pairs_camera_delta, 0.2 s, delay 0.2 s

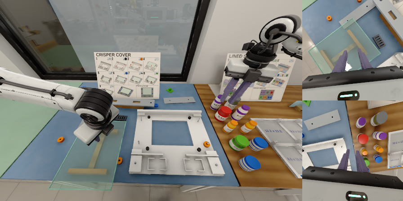R 340 -4 450, 0 71 70, 94 25 -25, 24. L -211 144 433, -33 52 79, 49 -62 61, 41. Base. Camera 497, 0 -71 -71

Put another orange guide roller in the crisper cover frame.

R: position x=+0 y=+0 z=+0 rotation rx=+0.0 ry=+0.0 rz=+0.0 | L: position x=-99 y=-4 z=+4 rotation rx=-0.2 ry=-20.1 rz=-21.3 | base forward=+0 left=+0 turn_left=+0.0
